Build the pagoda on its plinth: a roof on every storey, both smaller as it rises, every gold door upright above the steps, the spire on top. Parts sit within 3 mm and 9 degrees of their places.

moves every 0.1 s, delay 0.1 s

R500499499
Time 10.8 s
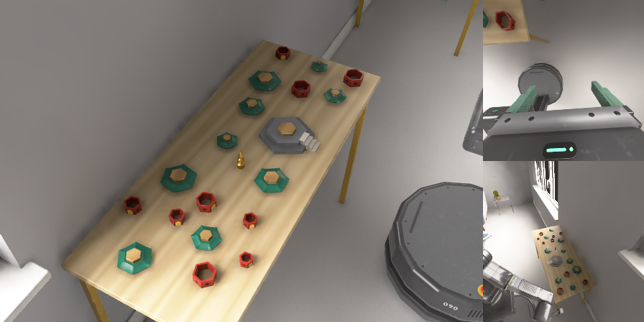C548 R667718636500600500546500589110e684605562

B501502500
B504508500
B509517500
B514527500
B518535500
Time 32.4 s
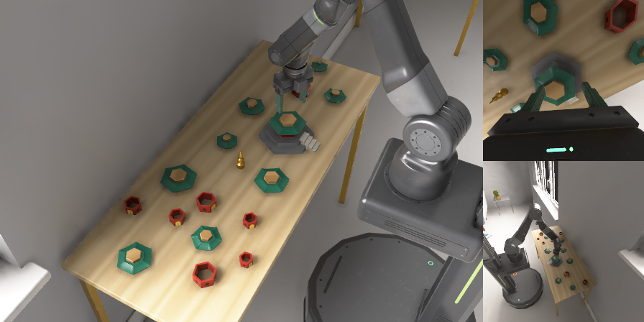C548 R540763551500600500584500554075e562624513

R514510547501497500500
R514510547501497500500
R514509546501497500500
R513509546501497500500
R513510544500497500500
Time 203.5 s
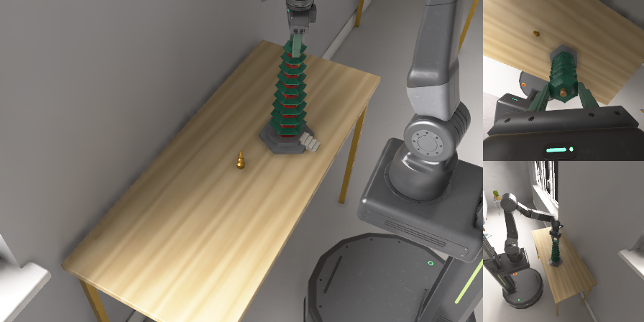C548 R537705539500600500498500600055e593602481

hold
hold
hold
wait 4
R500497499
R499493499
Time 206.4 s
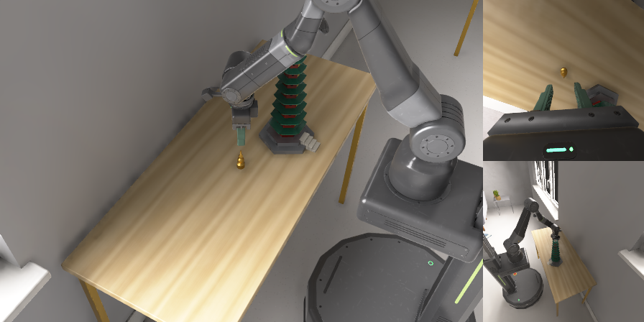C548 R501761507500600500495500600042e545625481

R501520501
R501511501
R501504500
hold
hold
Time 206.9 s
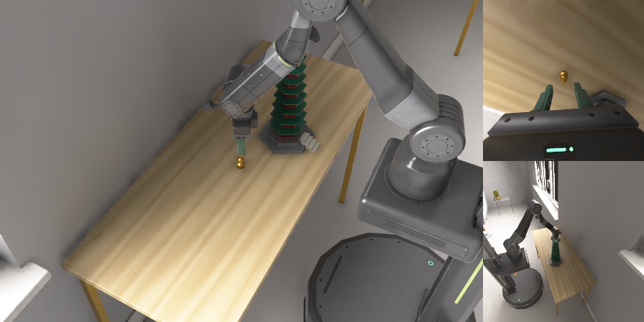C548 R501767507500600500495500600042e541628482

hold
hold
hold
R500499501
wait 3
R502507500
R502515500
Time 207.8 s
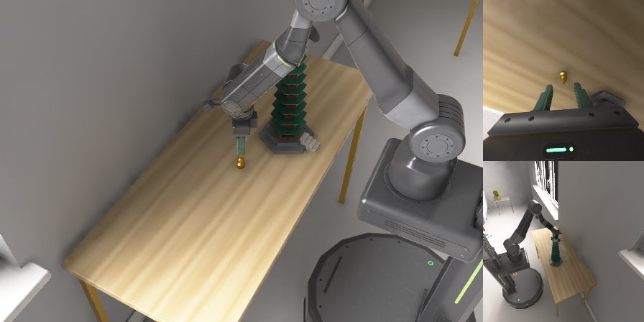C548 R501768508500600500495500600042e540629482

R501524500
R501529500
R501530500
R501528500
R501521500
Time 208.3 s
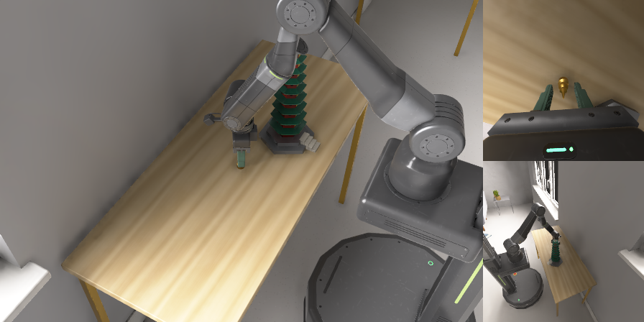C548 R501783508500600500495500600042e531639484

R501514499
hold
R501501500
hold
R501500500500500500477
hold
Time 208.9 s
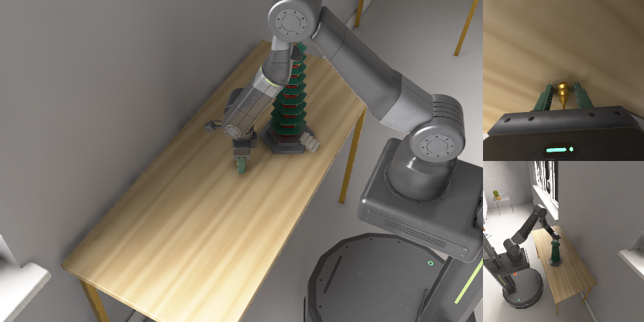C548 R501786508500600500495500600042e529642485

hold
hold
hold
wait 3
R501495500500500500492
R501490500
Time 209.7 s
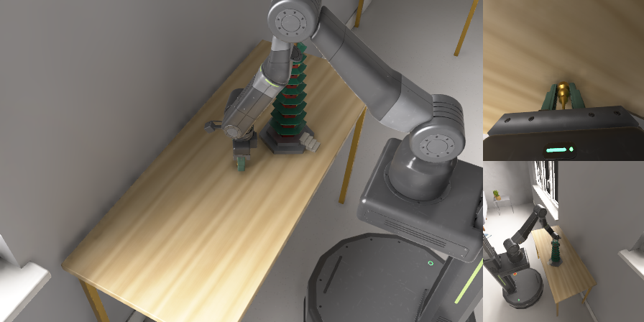C548 R501786507500600500495500600024e529642485

R501479500
R501468500
R502457501
R503452503
R507449506
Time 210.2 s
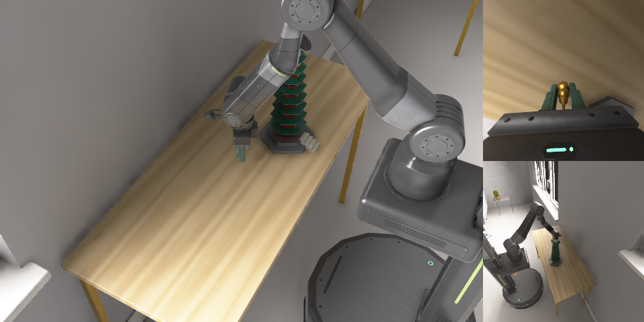C548 R502771508500600500495500600023e540629483

R512449510
R516448513
R519449516
R520449517
R520448517
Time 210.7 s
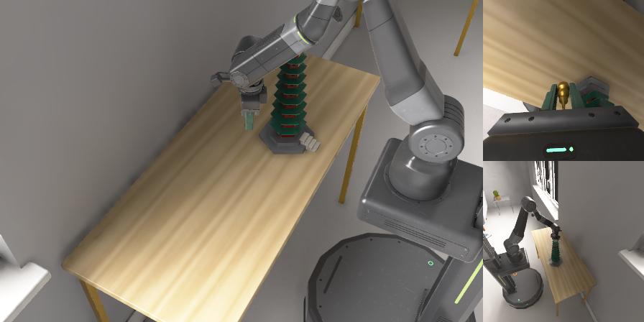C548 R509744514500600500495500600023e562613482

R520448517
R520448517
R520449517
R520449517
R520449517
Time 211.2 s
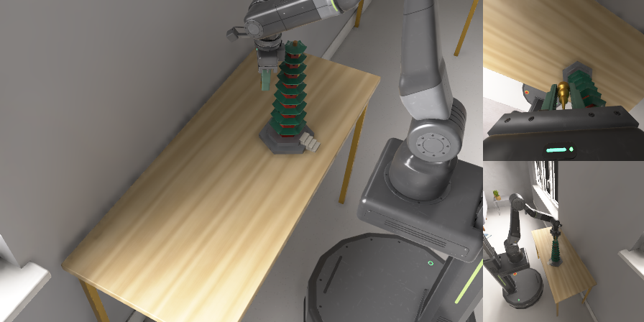C548 R519717524500600500495500600023e583604479

R521449517
R522454519
R524462521
R524476521
R522490519
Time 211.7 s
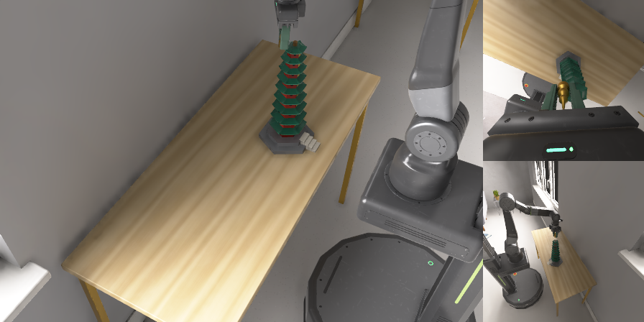C548 R531693534500600500495500600023e596601477

R516502513
R509508507
R504508503
R501505501
hold
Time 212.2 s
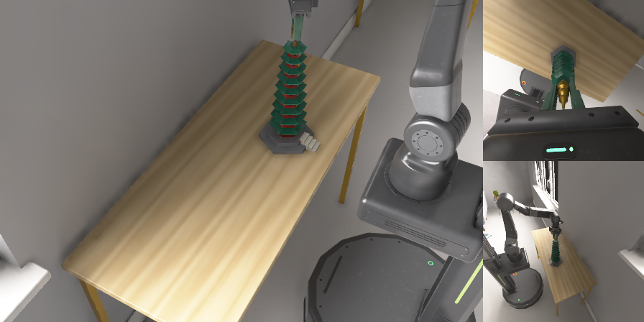C548 R537695539500600500495500600023e597601478

R500500499
hold
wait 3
R501502499
R501506499
R501509499
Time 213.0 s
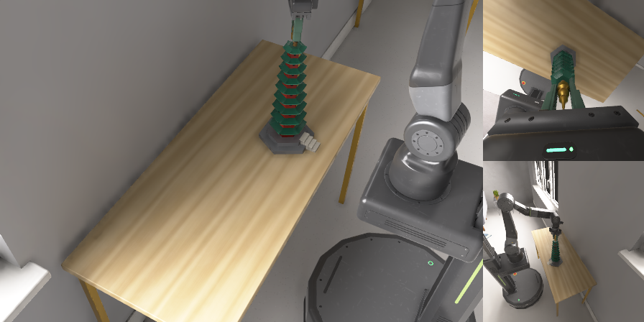C548 R537696539500600500495500600023e596601478

R501510500
R501509500
R500506500
R500502499
hold
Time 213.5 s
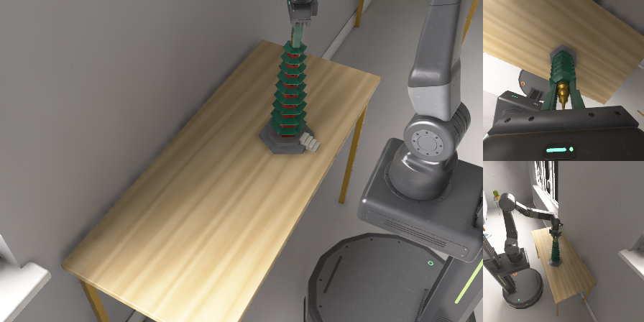C548 R537701539500600500495500600023e595601479

hold
hold
R501500500500500500515
hold
hold
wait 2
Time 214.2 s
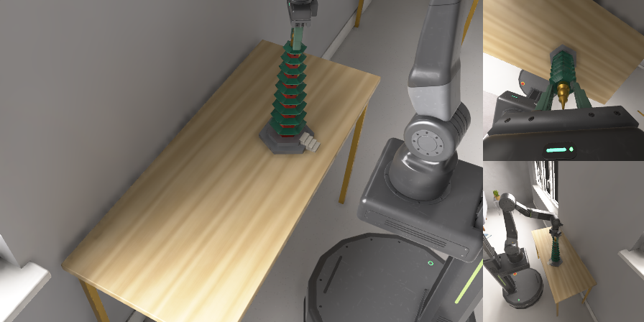C548 R537701539500600500495500600038e595601479

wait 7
R500500498
hold
hold
hold
R501499500500500500481
hold
hold
hold
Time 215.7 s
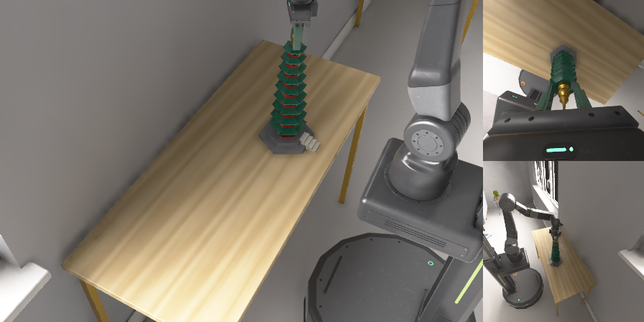C548 R537701539500600500495500600029e595601479

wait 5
R500499499
hold
R501500500
R501500500
hold
hold
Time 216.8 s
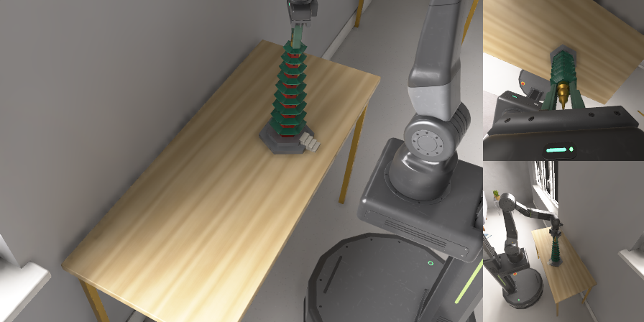C548 R537701539500600500495500600023e595601479

R500500499500500500515
hold
R501500500
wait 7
R500496499
R500492499
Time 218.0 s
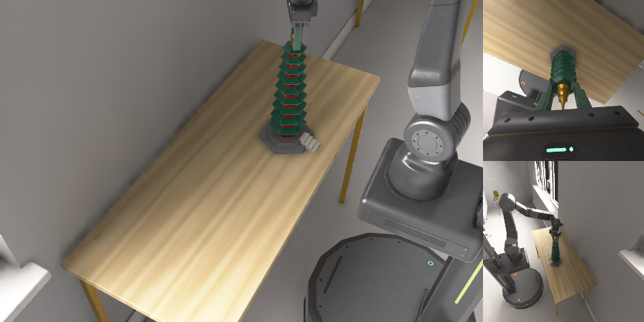C548 R537700539500600500495500600038e595601479

R501483499
R502475500
R507470499
R515469499
R527473499
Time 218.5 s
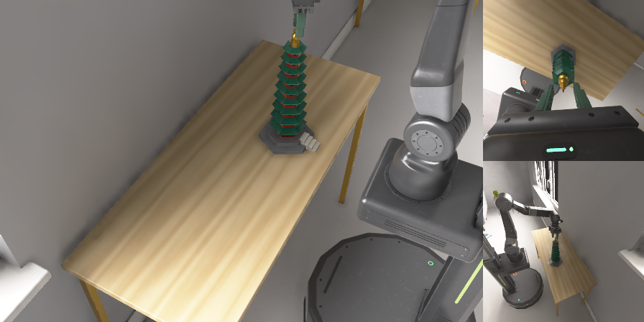C548 R540688539500600500495500600038e601600475

R537478499
R545482498
R548484498
R545487498500500500500
R537489499
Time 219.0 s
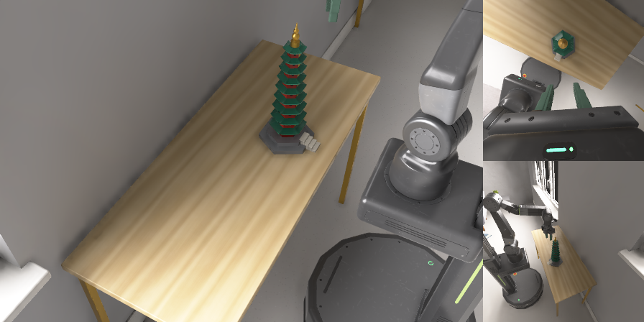C548 R562678538499600500495500600038e615599465

R525492499
R514496499
R506499500
hold
hold
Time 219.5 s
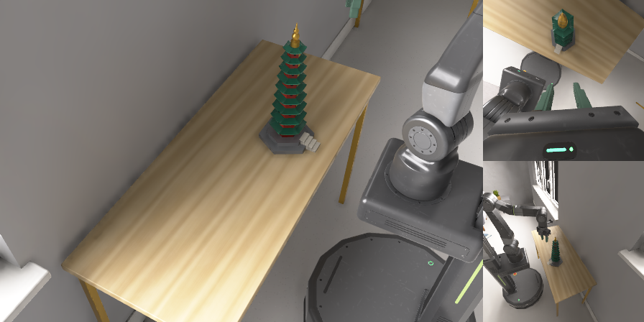C548 R570676538499600500495500600038e618599461

hold
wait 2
R499500499
hold
hold
R500500500
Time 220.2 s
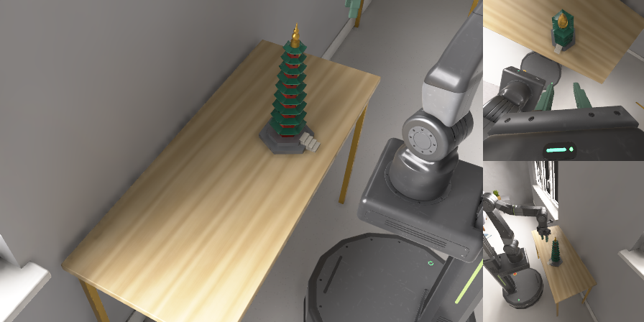C548 R569676538500600500495500600038e618599462

hold
hold
hold
hold
hold
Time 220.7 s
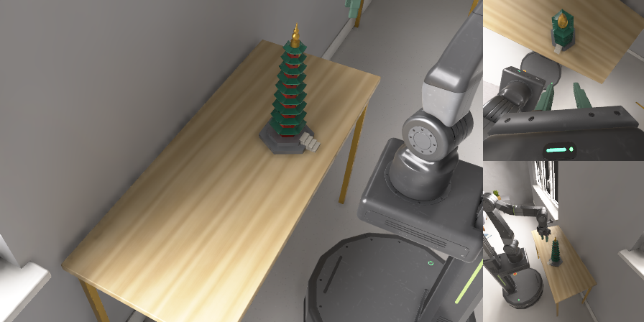C548 R569676538500600500495500600038e618599462

hold
hold
hold
hold
hold
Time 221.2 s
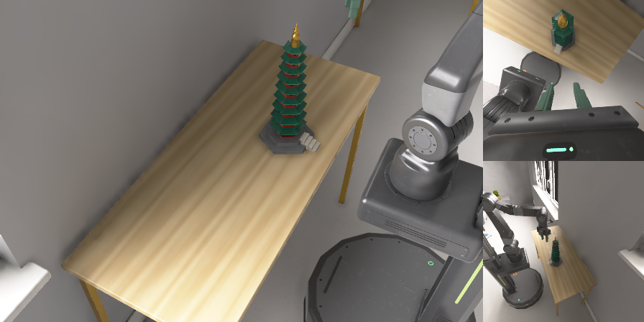C548 R569676538500600500495500600038e618599462

done
